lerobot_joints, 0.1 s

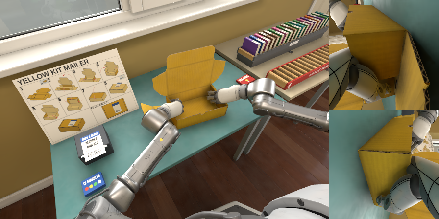R joints 19 33 -43 109 23 -38 -48, 640 -114 29, 79 -3 -62, 4 100 1, 4, tips 17 43 133, 23 62 133, 6 63 134, -11 64 131. L joints 24 38 -49 104 25 -27 -48, 663 114 25, 83 -3 -56, 4 100 1, 0, tips 18 -45 133, 24 -58 136, 6 -56 135, -11 -55 130. Torso joints 647. Base. Camera 120 288 649, 64 -17 -75, -33 -94 -7
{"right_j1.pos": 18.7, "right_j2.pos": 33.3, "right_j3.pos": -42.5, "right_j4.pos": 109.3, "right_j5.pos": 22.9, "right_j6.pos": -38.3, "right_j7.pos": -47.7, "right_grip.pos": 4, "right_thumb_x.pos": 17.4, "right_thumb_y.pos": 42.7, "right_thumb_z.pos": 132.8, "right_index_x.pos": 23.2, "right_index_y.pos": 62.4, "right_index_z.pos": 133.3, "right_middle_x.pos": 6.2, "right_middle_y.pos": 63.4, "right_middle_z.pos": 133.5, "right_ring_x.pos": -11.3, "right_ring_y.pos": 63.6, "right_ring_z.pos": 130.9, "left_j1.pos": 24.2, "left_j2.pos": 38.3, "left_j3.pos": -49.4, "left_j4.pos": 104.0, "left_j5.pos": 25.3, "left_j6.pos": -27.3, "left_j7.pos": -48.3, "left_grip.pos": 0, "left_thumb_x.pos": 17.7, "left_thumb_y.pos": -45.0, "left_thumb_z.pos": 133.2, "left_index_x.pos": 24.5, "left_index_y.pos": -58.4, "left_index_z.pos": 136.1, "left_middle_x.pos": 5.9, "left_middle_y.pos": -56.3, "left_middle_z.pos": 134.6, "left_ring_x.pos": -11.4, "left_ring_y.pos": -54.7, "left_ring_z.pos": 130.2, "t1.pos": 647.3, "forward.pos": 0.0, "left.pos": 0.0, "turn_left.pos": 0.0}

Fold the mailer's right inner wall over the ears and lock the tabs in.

{"right_j1.pos": 16.7, "right_j2.pos": 32.1, "right_j3.pos": -42.7, "right_j4.pos": 106.7, "right_j5.pos": 20.0, "right_j6.pos": -33.4, "right_j7.pos": -50.1, "right_grip.pos": 0, "right_thumb_x.pos": 22.4, "right_thumb_y.pos": 79.6, "right_thumb_z.pos": 112.8, "right_index_x.pos": 22.3, "right_index_y.pos": 45.4, "right_index_z.pos": 126.4, "right_middle_x.pos": 5.7, "right_middle_y.pos": 54.9, "right_middle_z.pos": 130.6, "right_ring_x.pos": -11.3, "right_ring_y.pos": 58.7, "right_ring_z.pos": 128.9, "left_j1.pos": 22.0, "left_j2.pos": 36.9, "left_j3.pos": -48.7, "left_j4.pos": 101.5, "left_j5.pos": 22.3, "left_j6.pos": -22.0, "left_j7.pos": -50.9, "left_grip.pos": 0, "left_thumb_x.pos": 22.3, "left_thumb_y.pos": -82.9, "left_thumb_z.pos": 111.1, "left_index_x.pos": 19.9, "left_index_y.pos": -32.5, "left_index_z.pos": 123.2, "left_middle_x.pos": 5.8, "left_middle_y.pos": -46.7, "left_middle_z.pos": 128.9, "left_ring_x.pos": -11.0, "left_ring_y.pos": -51.5, "left_ring_z.pos": 129.2, "t1.pos": 645.0, "forward.pos": 0.1, "left.pos": 0.0, "turn_left.pos": 0.0}
